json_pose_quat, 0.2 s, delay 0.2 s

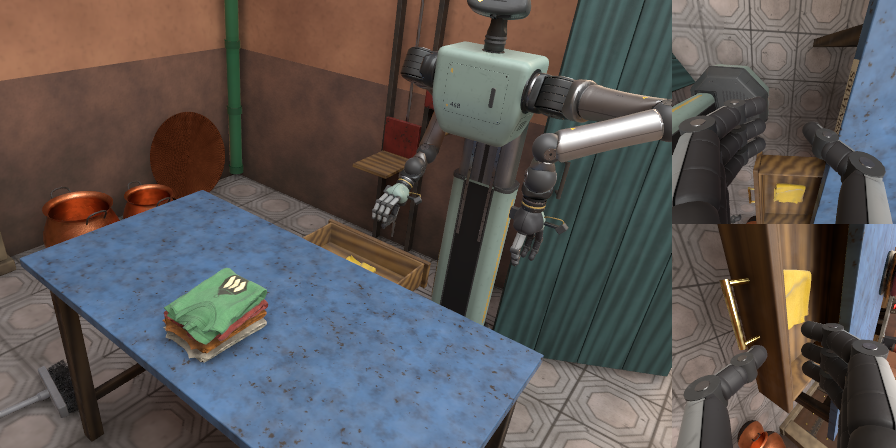R 246 -201 812, 76 0 -65, 65 -1 76, 34, tips 0 -26 145, 23 25 146, 0 25 147, -23 25 147. L 379 329 963, -1 1 -100, 100 -2 -1, 36, tips 0 28 145, 23 -26 146, 0 -26 147, -23 -26 146. Base. Camera 1685 686 1716, -70 -53 -48, -63 77 6
{"right": {"position": [0.246, -0.201, 0.812], "rotation": [0.297, 0.645, 0.638, 0.298], "gripper": 0.034, "thumb": [0.000, -0.026, 0.145], "index": [0.023, 0.025, 0.146], "middle": [0.000, 0.025, 0.147], "ring": [-0.023, 0.025, 0.147]}, "left": {"position": [0.379, 0.329, 0.963], "rotation": [0.006, -0.713, -0.701, 0.002], "gripper": 0.036, "thumb": [0.000, 0.028, 0.145], "index": [0.023, -0.026, 0.146], "middle": [0.000, -0.026, 0.147], "ring": [-0.023, -0.026, 0.146]}, "base": [0.000, 0.000, 0.000]}

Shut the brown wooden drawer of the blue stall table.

{"right": {"position": [0.229, -0.186, 0.778], "rotation": [0.329, 0.626, 0.625, 0.332], "thumb": [0.000, -0.027, 0.145], "index": [0.023, 0.026, 0.146], "ring": [-0.023, 0.026, 0.147]}, "left": {"rotation": [0.007, -0.713, -0.701, 0.001], "index": [0.023, -0.026, 0.147]}}
